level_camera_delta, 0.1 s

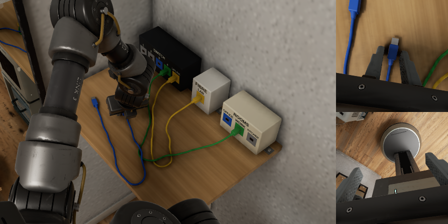R 34 638 211, 0 100 0, 2 0 -100, 110. L -116 981 917, -17 86 47, 94 0 33, 28. Camera 1002, 1 73 68, 100 -2 0

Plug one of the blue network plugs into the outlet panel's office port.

R500500499 L499503502500500500500
